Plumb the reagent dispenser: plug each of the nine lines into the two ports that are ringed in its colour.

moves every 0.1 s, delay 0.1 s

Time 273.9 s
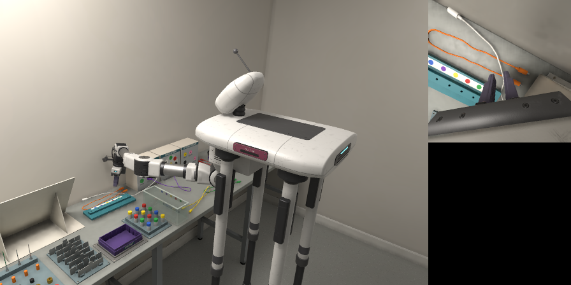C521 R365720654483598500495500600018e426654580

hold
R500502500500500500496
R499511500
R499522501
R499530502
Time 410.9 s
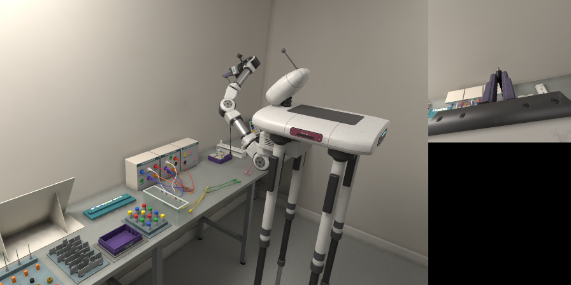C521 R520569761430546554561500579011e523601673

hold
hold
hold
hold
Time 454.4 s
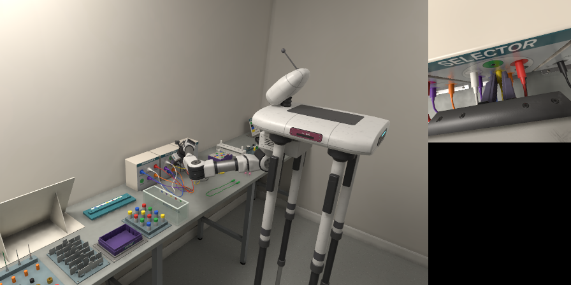C521 R439713717449577538560500580012e487668607

hold
hold
R498500501
R499500500501500501500
R499500500501500501514
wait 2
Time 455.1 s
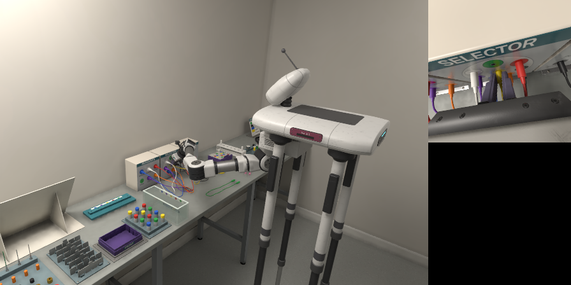C521 R439713717449577539561500580012e487668606

hold
hold
hold
hold
hold
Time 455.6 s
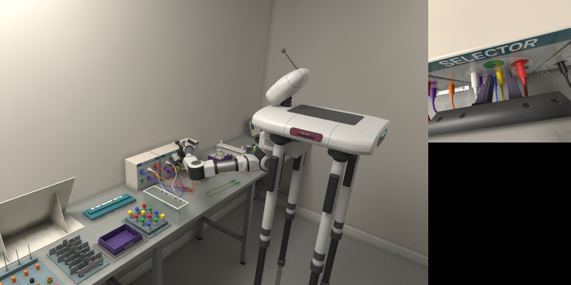C521 R439713717449577539560500580026e487668606

R503496497500500500503
R507492494
R513486490500498499500
R518483490499494498500
R523485493496484495500
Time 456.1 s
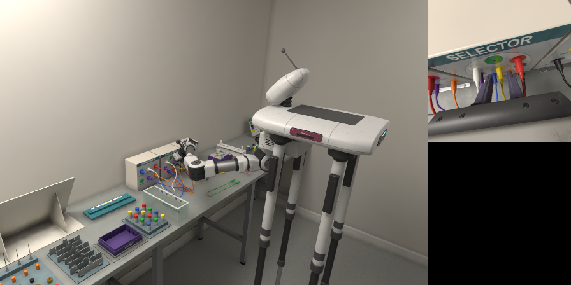C521 R443709714449577538559499581029e487666604

R526491498495474491500
R528498504494465487500
R529502508495459485500e500500559
R531504510497456484500
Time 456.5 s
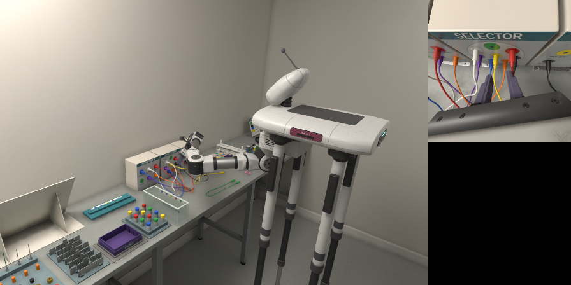C521 R453706714451586513523498597028e485663621

R532505510499455483500e505494549
R530505509501455484500e505479540
R530503510504454486500
R531504510505453490500e504478524
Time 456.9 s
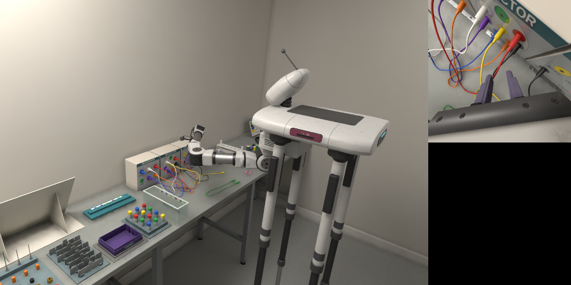C521 R466707719472595489460499592029e487659638

R532506510504452494500
R532503510502450498500
R534505511501449499500
R533505511501449501500
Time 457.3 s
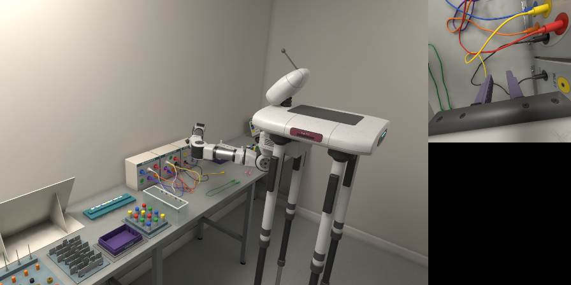C521 R479709725491598482411500545029e489657647

R533505510501449501500
R534504510500450500500
R534504511500450500500
R534505511500449500500e501475506
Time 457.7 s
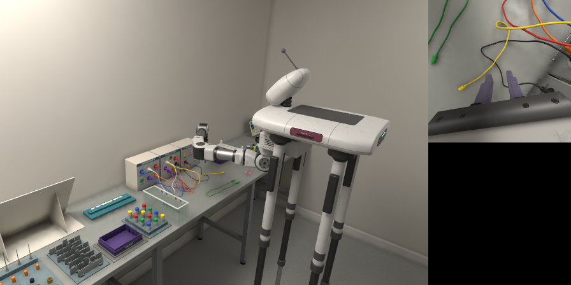C521 R493711730505598481403500475029e491661652

R534505511499449499500
R532503510498449498500
R534506510498450496500
R533505511498450496500
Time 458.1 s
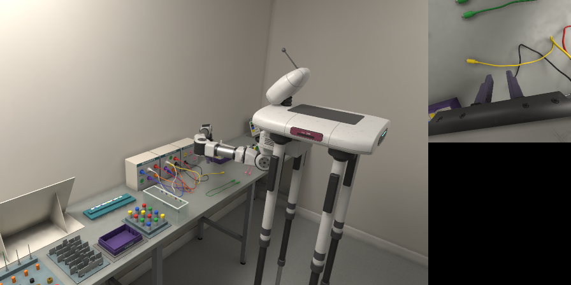C521 R507713735520597488444501417029e491656653

R533504511498450495500
R532503510499452495500
R529504509500455495500
R522503507501465496500
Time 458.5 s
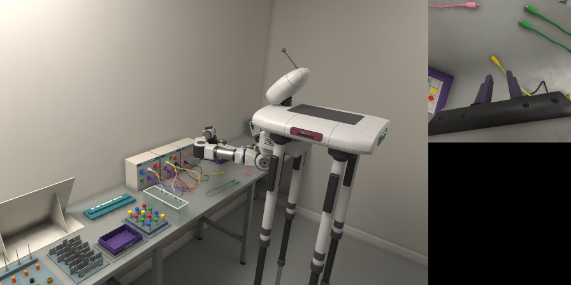C521 R520715740530595504510501401029e489659648

R516502505501477497500
R507501502500489498500
R503500501500496499500
R500500500
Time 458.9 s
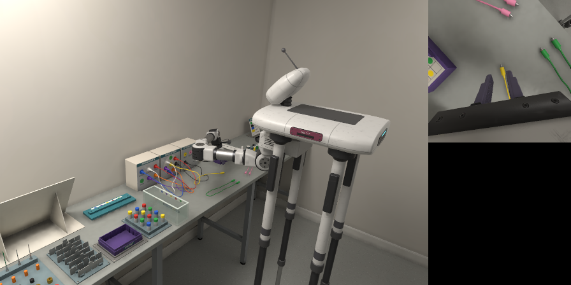C521 R525716742531594514538501408029e489659646

R500500500
R500502500500500499500
R501509500502500494500
R501519499504499488500
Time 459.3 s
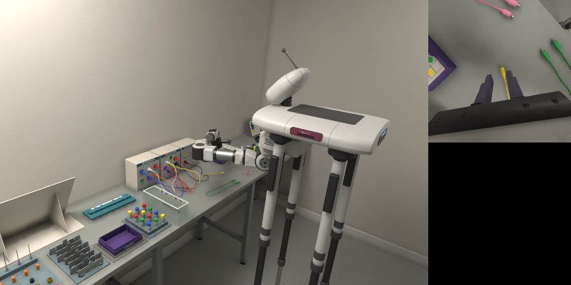C521 R525716742532594515539501408029e489661645

R501530498506499481500
R502537498508498478500
R502534499506498483500
R502525499504499490500
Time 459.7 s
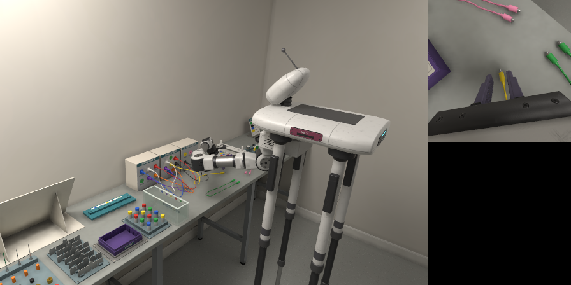C521 R526729742554580525541500409029e490680637

R501516500
R500511500500500499471
hold
R500503500
